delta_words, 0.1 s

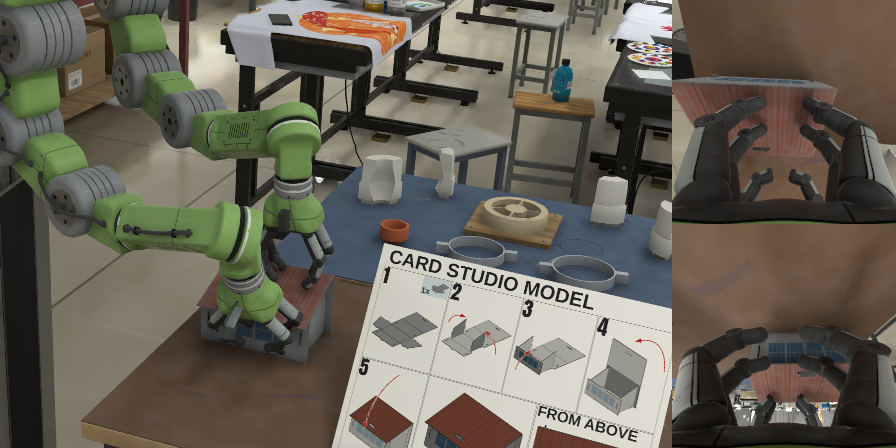R -61 835 1518, 15 88 44, -95 0 32, 30, tips 18 -23 130, 18 23 131, -18 23 131, -18 -23 130. L -17 780 1647, 5 99 13, 95 -1 -31, 39, tips 19 27 146, 18 -28 146, -18 -28 147, -18 28 147. Base. Camera 897, 3 39 92, 100 -7 0

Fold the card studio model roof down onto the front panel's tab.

R right 2 tipaway 0 close 1t500500500i500500500m500500500r500500500 L left 1 down 7 away 1 tipleft 1 open 3t500501501i500499502m500500500r500500500 B500500500
